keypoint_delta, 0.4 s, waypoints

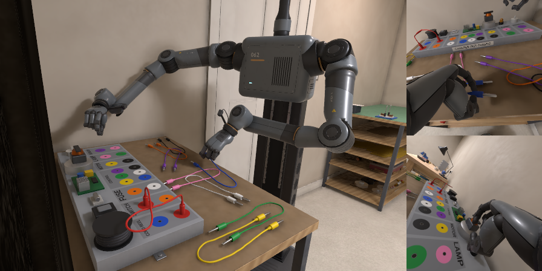R -397 274 904, 6 86 -50, 6 -50 -86, 9, tips 17 28 108, 26 64 109, 6 44 75, -13 40 67. L 32 374 957, -26 91 33, 61 -11 78, 0, tips 15 -33 108, 25 -55 109, 6 -45 63, -14 -43 56. Base. Camera 408, 1 28 96, 100 -4 0

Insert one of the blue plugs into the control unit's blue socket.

R500500500500503504500498496t500500499i500500500m500500500r500500500 L462413497496519413497508426t503491496i499509495m500500500r500501501 B500500500
